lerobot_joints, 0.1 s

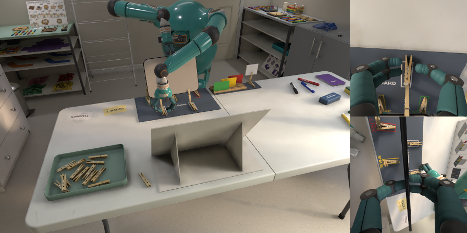R joints 123 39 -80 110 -94 71 -119, 436 91 980, 27 27 -93, 71 59 38, 1, tips 0 -11 129, 12 7 130, -12 7 131. L joints 107 38 -104 61 -73 64 -9, 614 137 766, 1 0 -100, 64 -77 0, 24, tips 0 21 129, 12 -20 130, -12 -20 130. Torso joints 423. Base. Camera 1514 667 1451, -73 -38 -57, -44 90 -3
{"right_j1.pos": 123.0, "right_j2.pos": 38.6, "right_j3.pos": -79.8, "right_j4.pos": 110.1, "right_j5.pos": -94.2, "right_j6.pos": 70.6, "right_j7.pos": -118.9, "right_grip.pos": 0, "right_thumb_x.pos": 0.0, "right_thumb_y.pos": -11.1, "right_thumb_z.pos": 129.4, "right_index_x.pos": 11.5, "right_index_y.pos": 6.7, "right_index_z.pos": 130.4, "right_middle_x.pos": -11.5, "right_middle_y.pos": 6.6, "right_middle_z.pos": 130.6, "left_j1.pos": 106.8, "left_j2.pos": 38.4, "left_j3.pos": -103.6, "left_j4.pos": 61.1, "left_j5.pos": -73.4, "left_j6.pos": 64.1, "left_j7.pos": -8.5, "left_grip.pos": 19, "left_thumb_x.pos": 0.0, "left_thumb_y.pos": 21.4, "left_thumb_z.pos": 129.1, "left_index_x.pos": 11.5, "left_index_y.pos": -19.7, "left_index_z.pos": 130.4, "left_middle_x.pos": -11.5, "left_middle_y.pos": -19.8, "left_middle_z.pos": 130.2, "t1.pos": 423.4, "forward.pos": 0.0, "left.pos": 0.0, "turn_left.pos": 0.0}

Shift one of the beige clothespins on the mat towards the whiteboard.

{"right_j1.pos": 123.0, "right_j2.pos": 38.4, "right_j3.pos": -79.9, "right_j4.pos": 109.8, "right_j5.pos": -94.2, "right_j6.pos": 70.6, "right_j7.pos": -119.0, "right_grip.pos": 0, "right_thumb_x.pos": 0.0, "right_thumb_y.pos": 5.9, "right_thumb_z.pos": 117.5, "right_index_x.pos": 11.5, "right_index_y.pos": -7.3, "right_index_z.pos": 121.3, "right_middle_x.pos": -11.5, "right_middle_y.pos": -9.5, "right_middle_z.pos": 118.7, "left_j1.pos": 106.3, "left_j2.pos": 38.0, "left_j3.pos": -103.4, "left_j4.pos": 60.0, "left_j5.pos": -73.4, "left_j6.pos": 64.0, "left_j7.pos": -9.6, "left_grip.pos": 19, "left_thumb_x.pos": 0.0, "left_thumb_y.pos": 20.7, "left_thumb_z.pos": 128.3, "left_index_x.pos": 11.5, "left_index_y.pos": -19.8, "left_index_z.pos": 130.2, "left_middle_x.pos": -11.5, "left_middle_y.pos": -20.1, "left_middle_z.pos": 130.3, "t1.pos": 423.4, "forward.pos": 0.1, "left.pos": 0.0, "turn_left.pos": 0.0}
